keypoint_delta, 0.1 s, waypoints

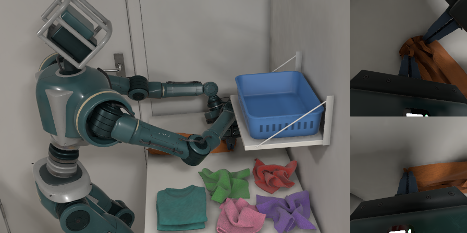R 144 1069 1681, -3 95 31, -99 1 -13, 3. L 134 1066 1761, 27 89 -36, -80 0 -60, 4. Base. Camera 1845, -4 48 88, 100 8 0

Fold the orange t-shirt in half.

R493500497513499501504501500 L498502519495500497502500502 B500500500
